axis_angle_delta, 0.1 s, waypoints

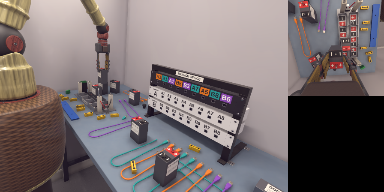R 610 228 211, 0 0 -100, -98 21 0, 46. Base. Camera -89 -748 440, 73 60 -33, 65 -75 9

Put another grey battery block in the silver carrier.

position: -3.0 3.4 2.2; rotation: 0.07 0.06 -1.00 2.7; gripper: 3.3
base: 0.1 0.0 0.0
